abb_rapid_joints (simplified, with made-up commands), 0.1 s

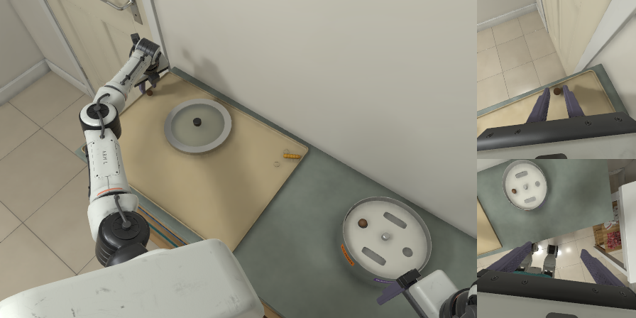R joints 119 31 -79 88 -64 115 -114, 416 -144 1155, 0 0 -100, 0 -100 0, 128. L joints 65 85 -75 40 75 -68 61, 262 883 851, -8 41 -91, 98 20 0, 34. Torso joints 317. Base. Camera 155 -80 1808, 22 48 -85, 89 -46 -3
T_ROB_R: MoveAbsJ [118.8,30.6,-78.7,88.2,-63.7,115.1,-113.9], v10, fine, tool0;
T_ROB_R: g_MoveTo 128.0;
T_ROB_L: MoveAbsJ [64.8,85.4,-75.5,39.8,75.4,-68.3,60.8], v10, fine, tool0;
T_ROB_L: g_MoveTo 34.2;
Set_torso [316.7];
Set_base [0.0,0.0,0.0];

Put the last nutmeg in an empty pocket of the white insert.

T_ROB_R: MoveAbsJ [118.8,30.6,-78.7,88.1,-63.7,115.2,-113.9], v10, fine, tool0;
T_ROB_L: MoveAbsJ [65.3,83.9,-75.2,37.2,74.3,-68.4,60.3], v150, fine, tool0;
Set_base [-0.2,0.0,0.0];
